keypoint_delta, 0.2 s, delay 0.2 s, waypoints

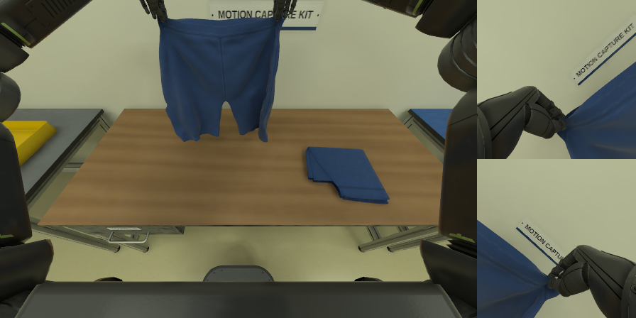R 109 102 596, 0 89 46, -1 -46 89, 0, tips 12 34 104, 18 43 106, 2 40 106, -10 38 102, -24 40 92. L -215 102 596, 1 89 45, 0 45 -89, 0, tips 13 -33 104, 19 -44 106, 4 -41 106, -11 -38 103, -24 -40 92. Base. Head 0 52. Camera 1439, 0 79 62, 100 0 0

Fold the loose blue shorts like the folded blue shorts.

R500492505501501499500496507t505530483i497481491m503491494r500500500l500500500 L499489505500501500500501500t504469484i497519490m500511494r500500500l500500500 B500500500 E500500
